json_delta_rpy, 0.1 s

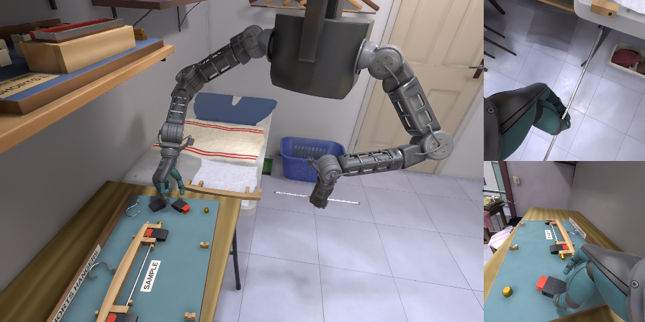R 590 -243 866, 3 42 -91, 100 -8 0, 29, tips 15 17 125, 15 77 125, 6 44 74, -10 40 66. L 187 180 758, -75 10 -66, -64 14 75, 0, tips 15 -43 124, 21 -54 125, 5 -52 125, -12 -49 122. Base. Camera 1095 288 1500, -73 -39 -56, -50 87 4

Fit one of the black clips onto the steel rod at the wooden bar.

{"left": {"position": {"x": 0.3, "y": -0.1, "z": 0.0}}}
